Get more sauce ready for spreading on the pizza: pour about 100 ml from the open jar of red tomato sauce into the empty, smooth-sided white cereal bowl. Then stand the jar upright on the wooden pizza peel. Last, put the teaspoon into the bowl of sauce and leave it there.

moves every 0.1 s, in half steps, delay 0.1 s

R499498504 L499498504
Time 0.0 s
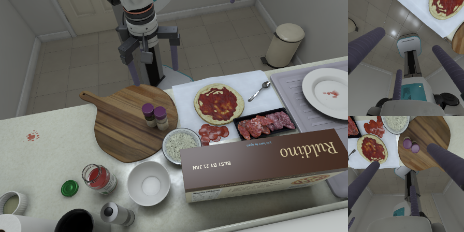C559 R476607355500600500442500419116e474529453 L554608444500600500442500419116e532527539

R486504493497506505500
R462514477491514513500
R441526458482524517500
R429536445470532516500e550536490
R423540439461534515500e558542496
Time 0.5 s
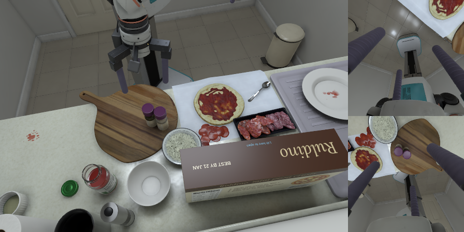C559 R463614344487598485428480434116e480533451 L554608444500600500442500419116e532527539

R425540440455534513500e557544497
R426540441452532511500e551546496
R425542443451528508500e548548489
R428544446452524506500e546550482
R438542453453520505500e535544480 L499498502
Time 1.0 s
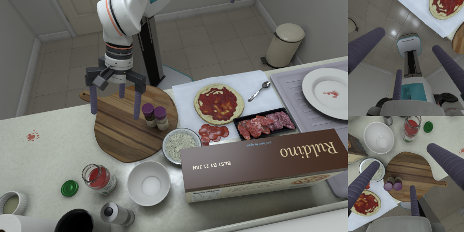C559 R445625330473585455417456466116e493545448 L554608444500600500442500418116e532527539

R444540458457516503500e521534476
R457532471466512501500e505518475
R468524483474508499500e492500480
R478520490479506498500e479488481
R480518491479506498500
